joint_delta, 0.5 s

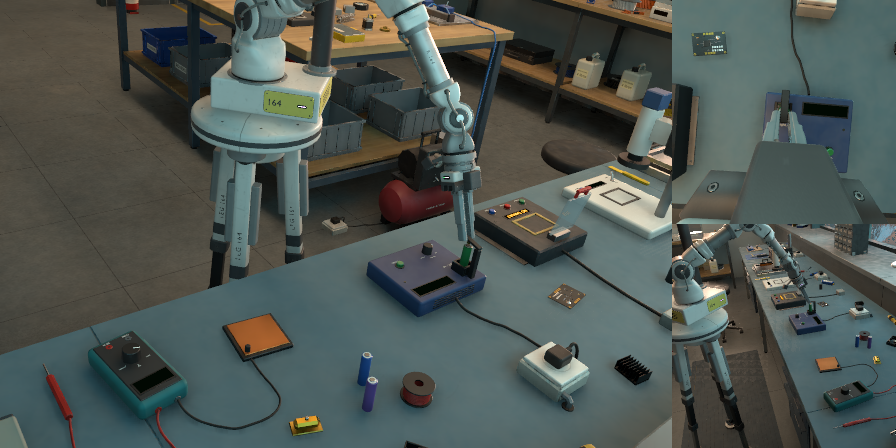R joints -54 57 10 87 -47 18 55, 360 543 129, 28 28 -92, 71 -71 1, 11. Torso joints 402. Camera 1533 359 783, -86 -7 -50, -14 98 11

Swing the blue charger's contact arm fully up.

R591551649370583710330498
